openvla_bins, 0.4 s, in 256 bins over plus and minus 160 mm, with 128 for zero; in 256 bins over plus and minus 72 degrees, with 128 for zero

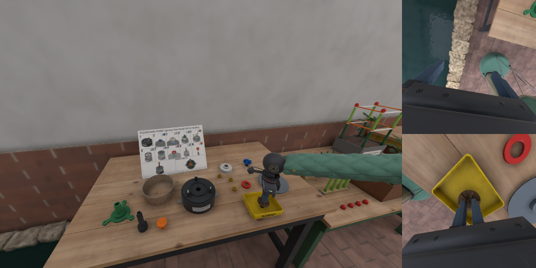R 305 309 682, 0 90 44, 31 -42 86, 13. L -634 220 227, 0 90 44, 98 -9 19, 110. Base. Camera 641, 0 -90 -44

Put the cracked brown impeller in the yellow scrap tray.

127 128 128 128 128 128 73 128 128 128 128 128 128 255 128 128 128
